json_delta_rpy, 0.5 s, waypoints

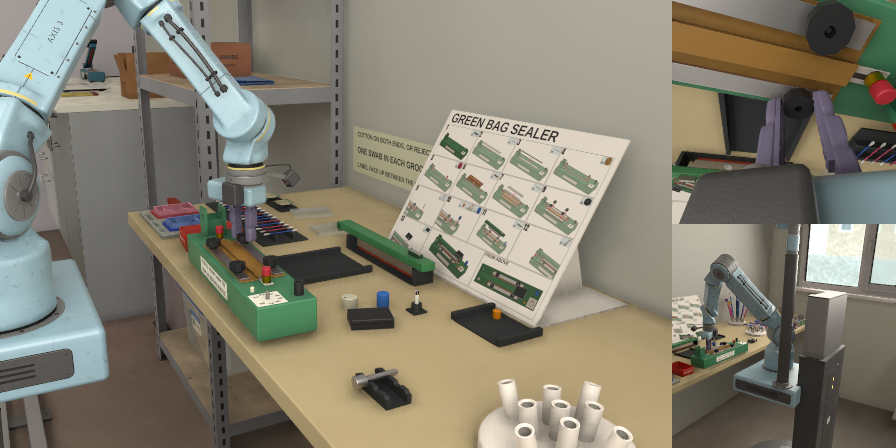R 450 67 81, 0 0 -100, -42 91 0, 23. Base. Camera 79 -977 417, 44 85 -28, 89 -46 0

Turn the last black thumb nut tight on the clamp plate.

{"arm": {"position": {"x": -7.9, "y": -0.7, "z": 0.0}, "rotation": {"roll": 0.0, "pitch": 0.0, "yaw": -41.0}, "grip": 0.00}}
